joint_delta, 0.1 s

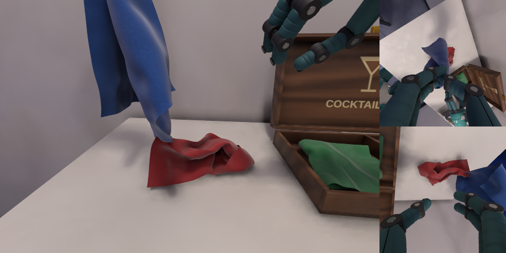R joints 133 73 -121 126 96 -25 -41, 452 -92 215, 40 50 -77, -50 82 28, 39, tips 0 -29 146, 12 27 147, -12 27 147. L joints 115 66 -62 95 111 -97 -152, 456 144 390, 24 -18 -95, 79 -53 30, 0, tips 0 -1 144, 12 -1 145, -12 -6 149. Torso joints 481. Base. Head 6 22. Camera 200 9 214, 92 9 -37, 10 -99 0

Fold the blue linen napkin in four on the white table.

R500500500500500500500501t500500500i500500500m500500500 L499499507507492496458500t500480487i500515492m500524488 B500500500
